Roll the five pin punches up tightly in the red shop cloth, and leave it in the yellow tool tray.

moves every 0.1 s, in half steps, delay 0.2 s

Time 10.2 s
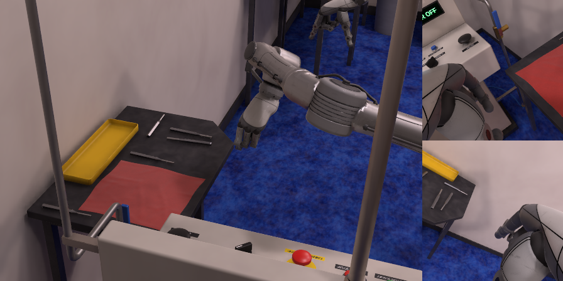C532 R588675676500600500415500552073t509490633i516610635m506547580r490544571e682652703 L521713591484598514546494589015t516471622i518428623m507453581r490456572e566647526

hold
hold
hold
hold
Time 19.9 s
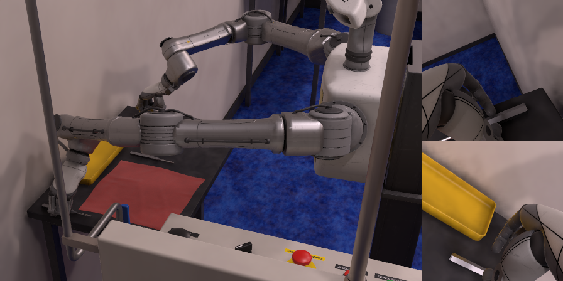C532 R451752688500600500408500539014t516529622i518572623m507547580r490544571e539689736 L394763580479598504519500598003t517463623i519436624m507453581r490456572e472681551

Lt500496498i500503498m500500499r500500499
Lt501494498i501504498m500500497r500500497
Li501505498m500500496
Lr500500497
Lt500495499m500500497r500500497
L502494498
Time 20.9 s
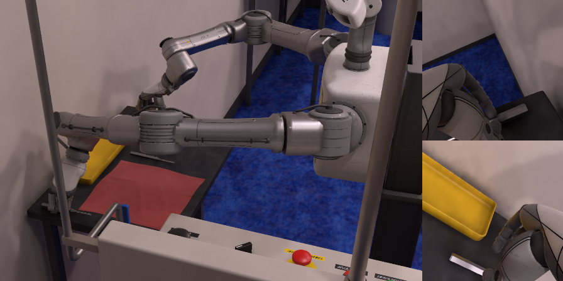C532 R451752688500600500408500539014t516529622i518572623m507547580r490544571e539689736 L394757580479598505519500598000t518461622i519438623m507453575r490456566e472678550

L539424514500528500500t500493498i501506498m500500498
L545456516500548498500t500492497i501507497m500500498r500499498
L553480521500556498500t500492497i501508496m500499498r500499498
L561490525500556500500t501491497i502509496m500499498r500499498
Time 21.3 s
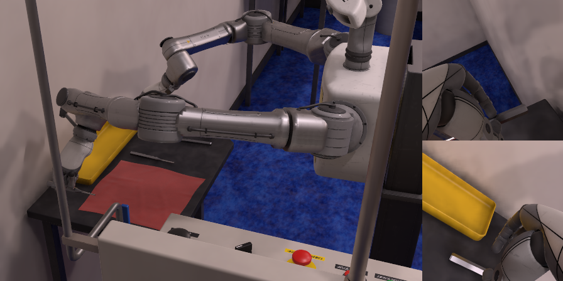C532 R451752688500600500408500539014t516529622i518572623m507547580r490544571e539689736 L402743583480598508538500592000t518460622i519438624m507453572r489455564e474664539

L567496527500556500500t501490496i502510495m500499497r500499498
L569496527500558498500
L569496527500558498500
L569498527500556500500
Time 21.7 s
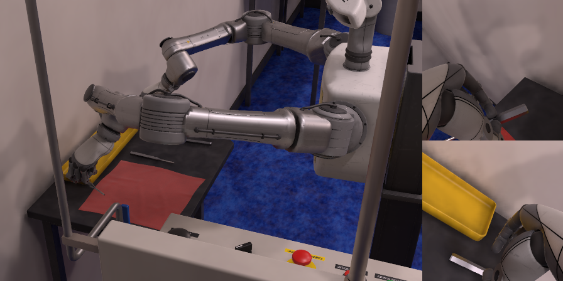C532 R451752688500600500408500539014t516529622i518572623m507547580r490544571e539689736 L414742588484598515569501572000t518460622i519438624m507451569r489454562e477659530

L567500527500556500500
L567498529500558498500
L567498529500558498500
L567498527502556498500t501490496m500500499r500500499
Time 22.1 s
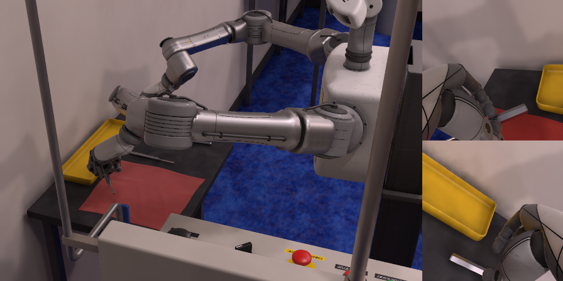C532 R451752688500600500408500539014t516529622i518572623m507547580r490544571e539689736 L430742595493598519595501531000t518460622i519438624m507451568r489453561e481655518

L563504527502556498500e511500474
L557510525500556500500e509502478
L551526522500548500500e503510486
L543544518502538498500t501490496
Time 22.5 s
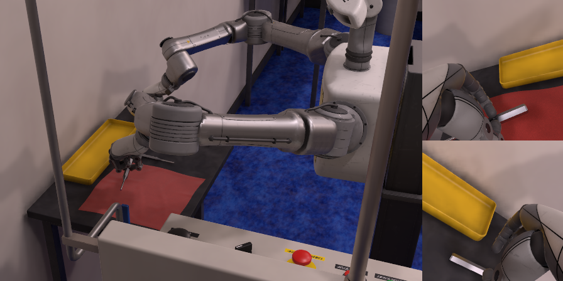C532 R451752688500600500408500539014t516529622i518572623m507547580r490544571e539689736 L444743601501598520599501490000t518460622i519438624m507451567r489454561e484654512

L529560513502522498500t501490496
L516568507t501490496
L506558502t501490496
L502540500t501490496
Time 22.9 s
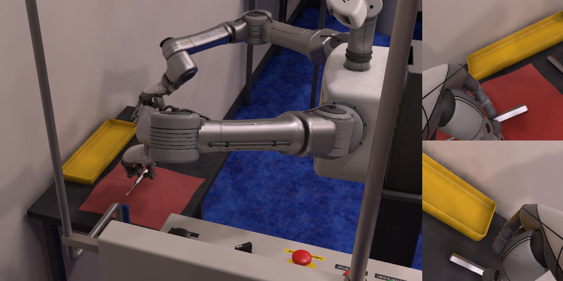C532 R451752688500600500408500539014t516529622i518572623m507547580r490544571e539689736 L451755604506598520596500472000t518460622i519438624m507451567r489454561e482661512

L502522498t501490496
L502510498t500492497i501507497
L502502500t500497499i500503499
Lt500501500i500499500
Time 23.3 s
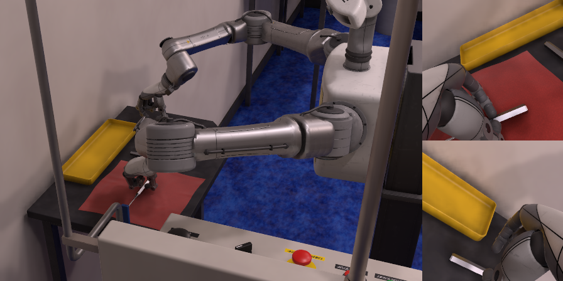C532 R451752688500600500408500539014t516529622i518572623m507547580r490544571e539689736 L451761604506598520596500472000t518460623i519438624m507451567r489454561e481666513

hold
Lt500501500i500499500
Lt500501500i500498500
Lt500503500i500497500
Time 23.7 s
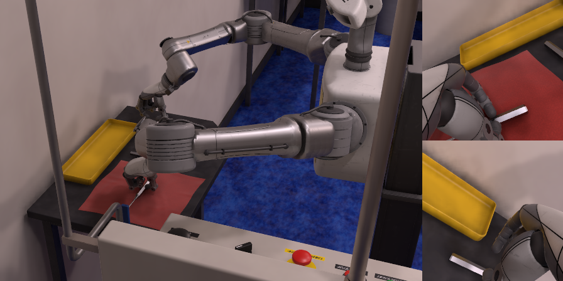C532 R451752688500600500408500539014t516529622i518572623m507547580r490544571e539689736 L451761604506598520596500472001t518461623i519437624m507451567r489454561e480666513

Lt499504500i499497500m500501504r500501503
Lm500502507r500501506
Li500499500m500501509r500501506
Li500499500m499500507r500501506
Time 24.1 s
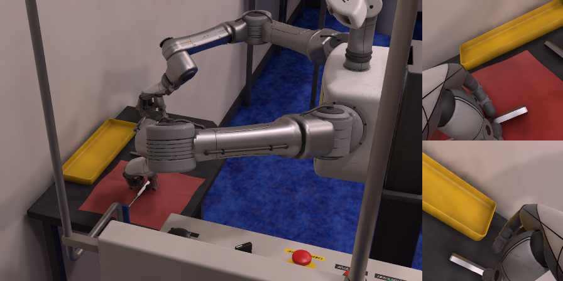C532 R451752688500600500408500539014t516529622i518572623m507547580r490544571e539689736 L451761604506598520596500472005t517465623i518434624m507453571r489455563e480666513

Lm499500505r500502505
hold
Lm500500502
Lr500500501
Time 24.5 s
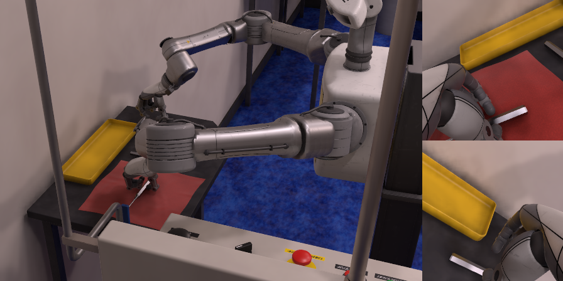C532 R451752688500600500408500539014t516529622i518572623m507547580r490544571e539689736 L451761604506598520596500472006t517465623i518433624m506453579r489457571e480666513

L502494500t500501500i500499500
L502474500t499503500i499497500
L504450496
L507422486e519446483
L509402472498502500500
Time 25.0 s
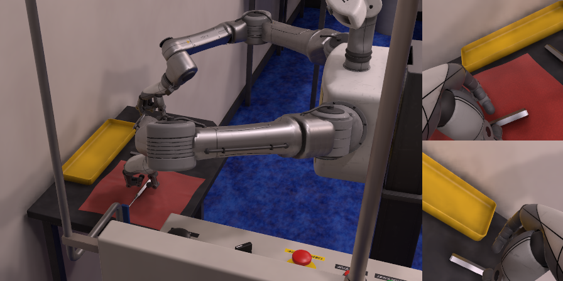C532 R451752688500600500408500539014t516529622i518572623m507547580r490544571e539689736 L451758604506598520596500472009t517467623i518431624m507453580r489457571e481664513

L514400449494504502500
L520412425488504503500
L522422409486506503500
L523430403486506503500
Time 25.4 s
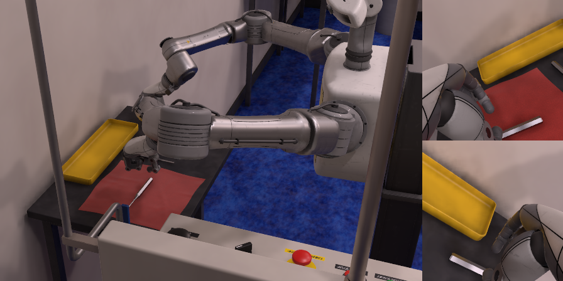C532 R451752688500600500408500539014t516529622i518572623m507547580r490544571e539689736 L453736593504599516596501471011t517468623i518430624m507453580r489457571e491648500

L525434403486504501500
L524436407486504501500
L522444417488506501500
L517452431490504502500
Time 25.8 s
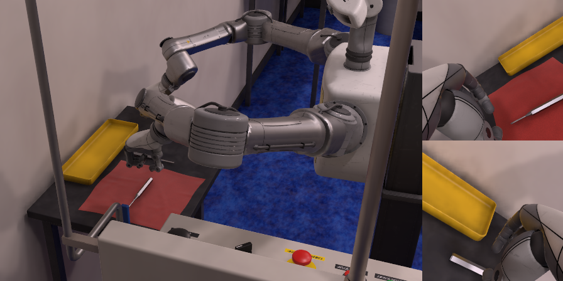C532 R451752687500600500408500539014t516529622i518572623m507547580r490544571e539689736 L458722572501600506595501467011t517468623i518430624m507453580r489457571e509643483

L515464447492502502500
L512474461494502500500
L507486478496502500500
hold
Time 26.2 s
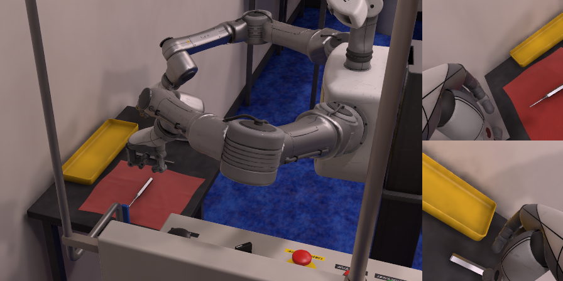C532 R451752687500600500408500539014t516529622i518572623m507547580r490544571e539689736 L461714560500600501594501465011t517468623i518430624m507453580r489457571e521643473

hold
hold
L502498500
hold
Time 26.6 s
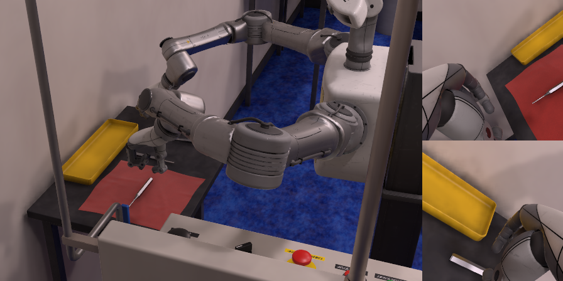C532 R451752687500600500408500539014t516529622i518572623m507547580r490544571e539689736 L461713559500600500594500465011t517468623i518430624m507453580r489457571e522643473

R502508500
R500524496
R500536496
R500536498
R502526500
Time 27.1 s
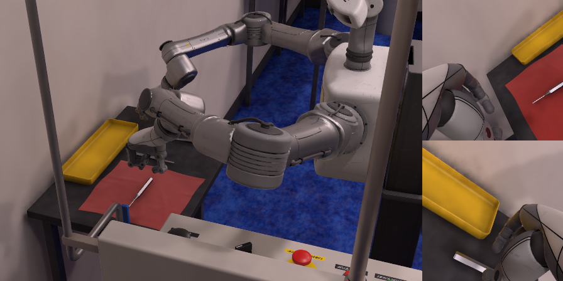C532 R450757687500600500408500539014t516529622i518572623m507547580r490544571e538692735 L461713559500600500594500465011t517468623i518430624m507453580r489457571e522643473

R502512500
hold
hold
hold
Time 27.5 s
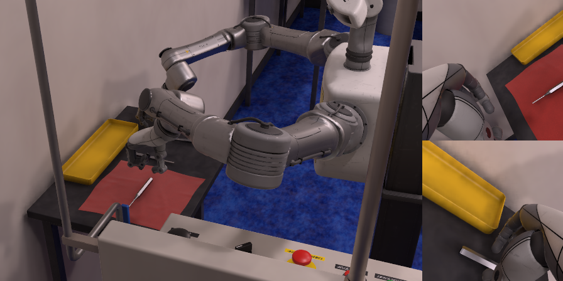C532 R450761687500600500408500539014t516529622i518572623m507547580r490544571e538694735 L461713559500600500594500465011t517468623i518430624m507453580r489457571e522643473

hold
hold
R504498502
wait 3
R502500500
R502504500
R502508500
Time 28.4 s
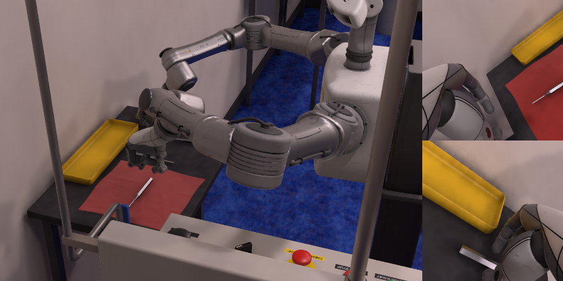C532 R450761687500600500408500539014t516529622i518572623m507547580r490544571e538694735 L461713559500600500594500465011t517468623i518430624m507453580r489457571e522643473

R502508500
R502508502
R502508502
R504508500
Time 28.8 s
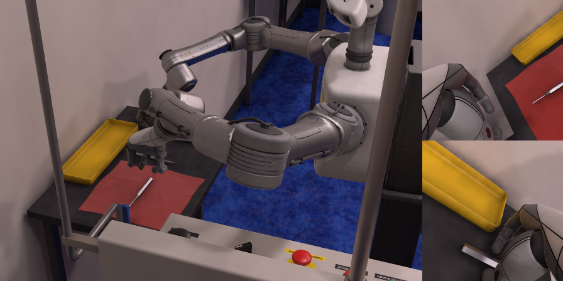C532 R450763687500600500408500539014t516529622i518572623m507547580r490544571e538695735 L461713559500600500594500465011t517468623i518430624m507453580r489457571e522643473

R502498500
Rt500500501i499501502
R502500502
hold
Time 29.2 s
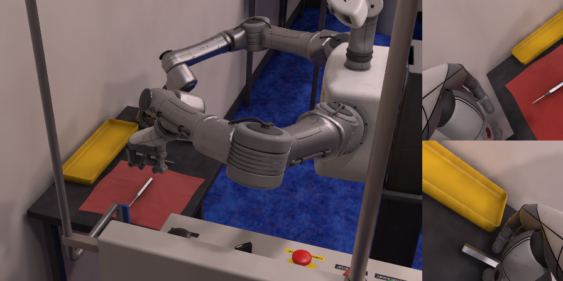C532 R450763687500600500408500539014t516529622i518572623m507547580r490544571e538695735 L461713559500600500594500465011t517468623i518430624m507453580r489457571e522643473

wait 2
R504502500t500501500i500500501
R506502500t501505500i501496500
R508502500t501506500i501495500
Rt501506500i501494500
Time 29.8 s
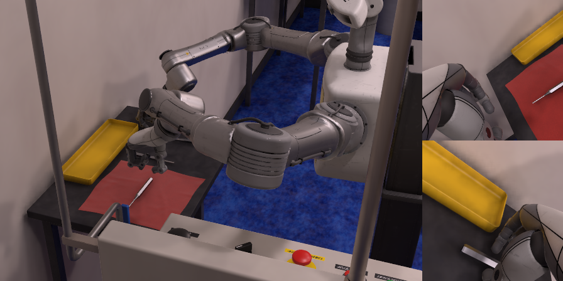C532 R450762687500600500408500539013t516530623i518572624m507547580r490544571e538695735 L461713559500600500594500465011t517468623i518430624m507453580r489457571e522643473

Rt501506500i500495500
Rt501506499i500495500
Rt501506499i500495500
Rt500501500i500499500
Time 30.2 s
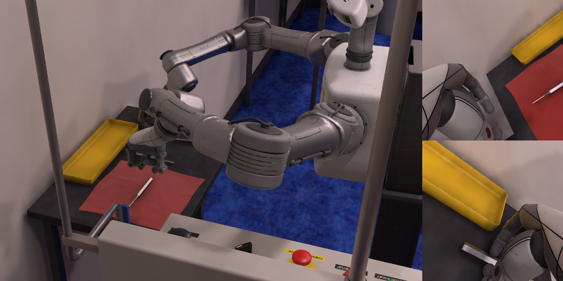C532 R451762687500600500408500539002t518538623i519565623m507547580r490544571e538695735 L461713559500600500594500465011t517468623i518430624m507453580r489457571e522643473

Rt500504498i500497498m500500499r499500499
Rt500505498i501496498m500500497r499500497
Ri501495498m500500496
Rt500505499r500500497
Rt500505499m500500497r500501498
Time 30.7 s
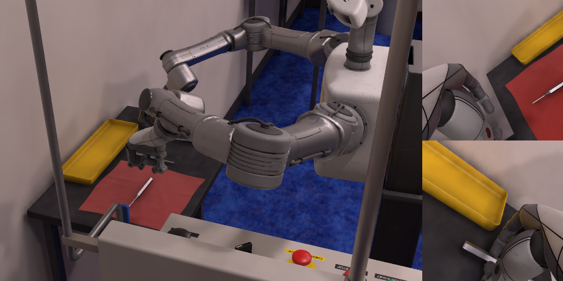C532 R451763687500600500408500539000t518539622i519564623m507547578r489544568e538695735 L461713559500600500594500465011t517468623i518430624m507453580r489457571e522643473

Rt500505499m500500497r500501498
hold
R502496500
R502474500
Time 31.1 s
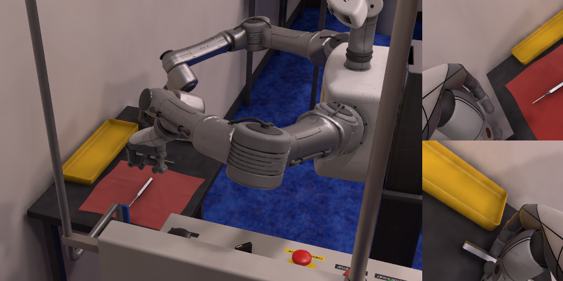C532 R451763687500600500408500539000t518539622i519564623m507547574r489545566e538695735 L461713559500600500594500465011t517468623i518430624m507453580r489457571e522643473

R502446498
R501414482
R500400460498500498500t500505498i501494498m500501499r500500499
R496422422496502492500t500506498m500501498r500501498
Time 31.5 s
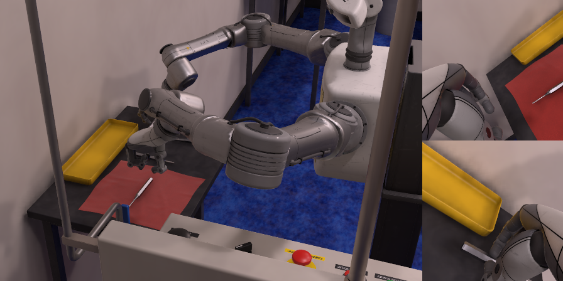C532 R451752685500600500408500539000t518540622i519563623m507547574r489545566e538689735 L460713559500600500594500465011t517468623i518430624m507453580r489457571e522643473

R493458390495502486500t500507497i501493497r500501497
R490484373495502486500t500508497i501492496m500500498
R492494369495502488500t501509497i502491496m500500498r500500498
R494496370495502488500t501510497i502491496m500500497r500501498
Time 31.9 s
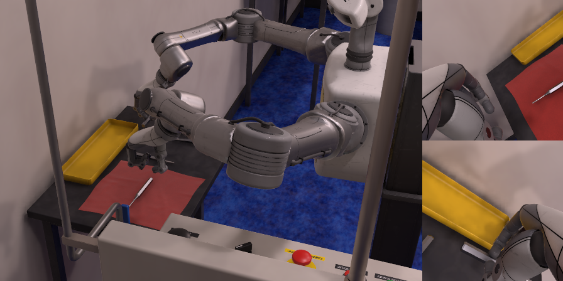C532 R449742664508600496409509540000t518540622i519563623m507548572r489546563e525685723 L460713559500600500594500465011t517468623i518430624m507453580r489457571e522643473

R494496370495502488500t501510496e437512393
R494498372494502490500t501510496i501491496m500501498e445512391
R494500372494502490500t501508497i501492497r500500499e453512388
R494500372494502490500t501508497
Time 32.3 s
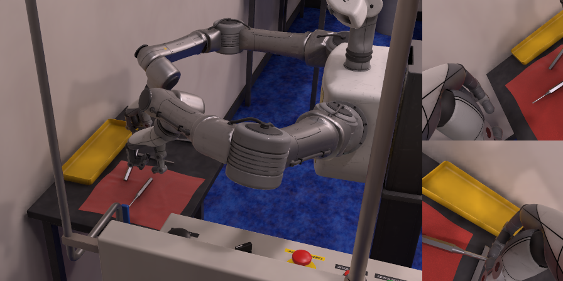C532 R447742635517598492411519542000t519544622i520559622m507548569r489547561e511686701 L461713559500600500594500465011t517468623i518430624m507453580r489457571e522644473

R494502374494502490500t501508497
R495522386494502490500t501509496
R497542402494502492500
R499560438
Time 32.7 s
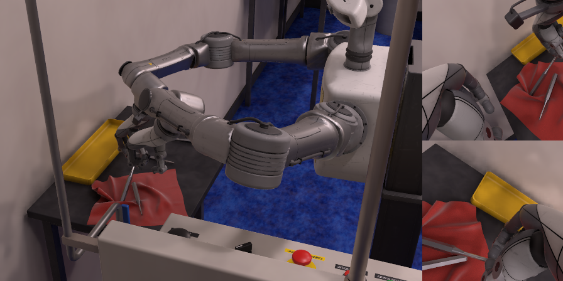C532 R446744608526596488414529542000t519544622i520559623m507549568r489546560e504687676 L461713559500600500594500465011t517468623i518430624m507453580r489457571e522643473

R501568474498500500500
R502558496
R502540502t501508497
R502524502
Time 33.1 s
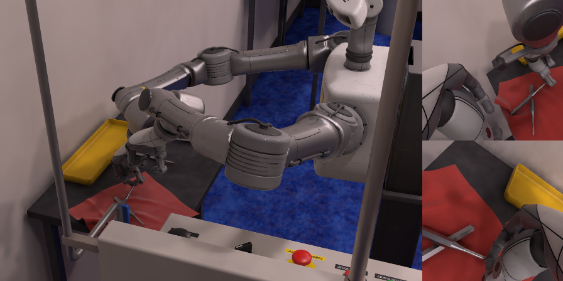C532 R445757599529595487415532542000t519544622i520559623m507549568r489546560e504694666 L460713559500600500594500465011t517468623i518430624m507453580r489457571e522643473

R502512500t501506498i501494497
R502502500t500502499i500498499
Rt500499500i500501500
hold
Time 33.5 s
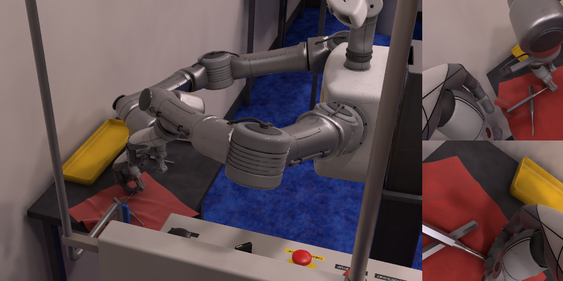C532 R445761599528595487415531542000t519544622i520559623m507549568r489546560e504696666 L461713559500600500594500465011t517468623i518430624m507453580r489457571e522643473

Rt500499500i500502500
Rt500498500
Rt499496500i499503500
Rt499491500i499506501m500499503r500499503
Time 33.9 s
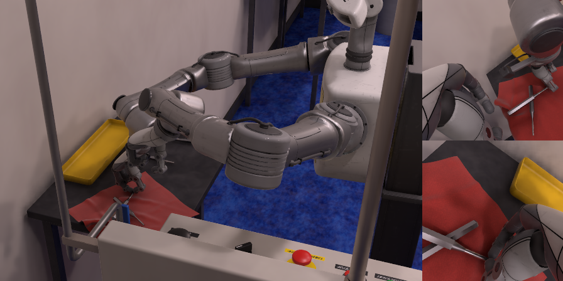C532 R445761599528595487415531542000t518543622i520560623m507549568r489546560e504696666 L460713559500600500594500465011t517468623i518430624m507453580r489457571e522643473

Rt499491500i499506501m500499506r500498506
Rt499495500m500500506r500497507
Rt500499500m500500507r500498507
Rt500501500m500500506
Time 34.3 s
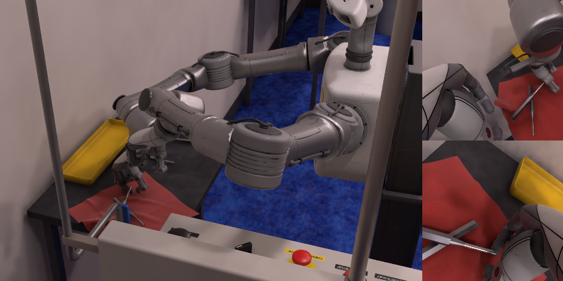C532 R445761599528595487415531542008t517533622i519567624m507548573r489544566e504696666 L460713559500600500594500465011t517468623i518430624m507453580r489457571e522643473

Rm500499505r500500503
hold
hold
hold
